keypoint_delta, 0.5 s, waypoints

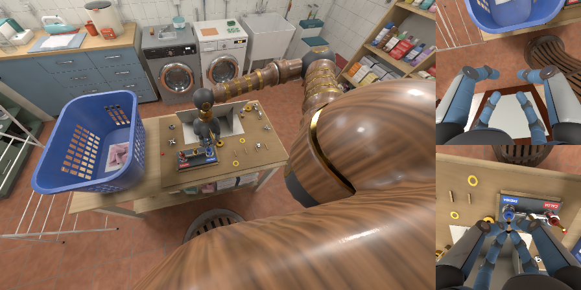R -50 655 430, 1 100 0, -91 1 41, 13, tips 0 -15 180, 19 0 180, 0 18 180, -17 0 179. L -586 336 16, 0 100 0, 67 0 74, 60, tips 0 40 178, 40 0 178, 0 -40 179, -40 0 178. Base. Head -28 58. Camera 1642, 0 85 52, 100 0 0

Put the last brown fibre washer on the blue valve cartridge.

R498515500486501506510500495t500507497i491500495m500490495r509500495 L500500500503500504497500497t500500500i500500500m500499500r500500500 B500500500
